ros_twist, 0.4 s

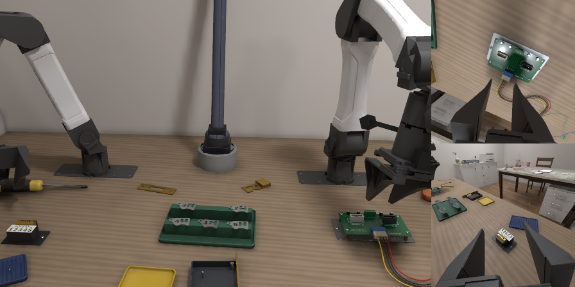R 309 -378 120, 70 67 -25, 72 -67 18, 75. L 306 317 93, 13 -17 -98, -16 97 -19, 42. Camera 1006 70 484, -92 -7 -39, -7 100 0

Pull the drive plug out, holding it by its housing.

right_twist: {linear: {x: 0.000, y: 0.000, z: 0.000}, angular: {x: 0.00, y: 0.00, z: 0.00}}
right_gripper: {position: 0.075}
left_twist: {linear: {x: 0.027, y: 0.003, z: -0.037}, angular: {x: 0.17, y: 0.59, z: -0.28}}
left_gripper: {position: 0.042}
